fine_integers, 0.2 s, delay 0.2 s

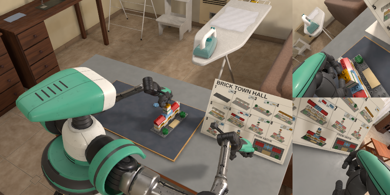R 563 -354 102, 1 1 -100, 98 -22 1, 19, tips 17 23 106, 17 70 108, 6 43 74, -10 40 66, -21 39 60. L 552 102 133, 1 -1 -100, -99 -15 0, 4, tips 18 -33 105, 18 -61 107, 6 -44 74, -10 -40 66, -22 -39 60. Base. Camera -217 -744 1148, 46 61 -64, 75 -65 -8
56327,-35359,10235,-24479,-19669,-186,1856,1715,2328,10631,1682,7021,10809,626,4346,7407,-953,4043,6647,-2144,3917,5998,55228,10156,13293,23779,-20465,186,435,1755,-3292,10538,1803,-6093,10733,648,-4362,7437,-1004,-4013,6617,-2157,-3913,5991,0,0,0

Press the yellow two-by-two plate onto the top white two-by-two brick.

56399,-35357,10177,-24471,-19664,-169,1878,1757,2277,10665,1688,7090,10805,621,4339,7479,-955,4044,6657,-2131,3918,6004,55288,10252,12107,23744,-20454,94,537,1759,-3296,10598,1744,-6173,10842,645,-4363,7449,-1006,-4019,6627,-2113,-3988,5954,3,1,-1
